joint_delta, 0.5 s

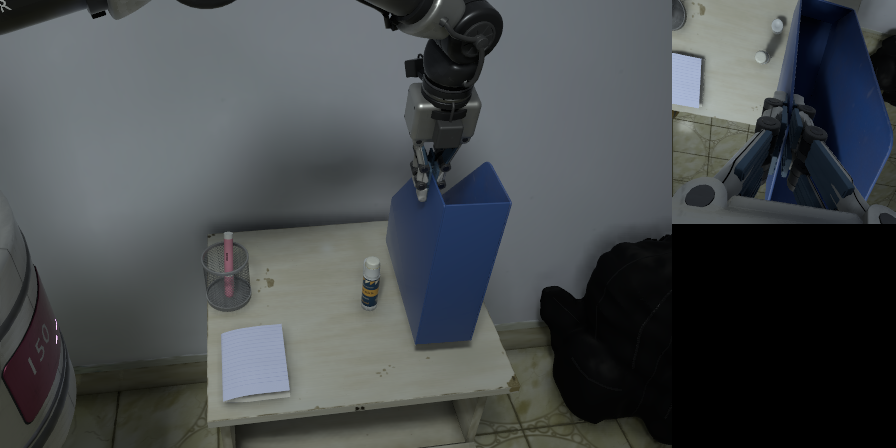R joints -19 73 47 9 58 105, 645 250 318, 0 14 -99, 100 -2 0, 3. Torso joints 54. Camera 389 -463 872, 13 75 -65, 99 -15 3

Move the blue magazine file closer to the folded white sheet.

R494341659500500481497
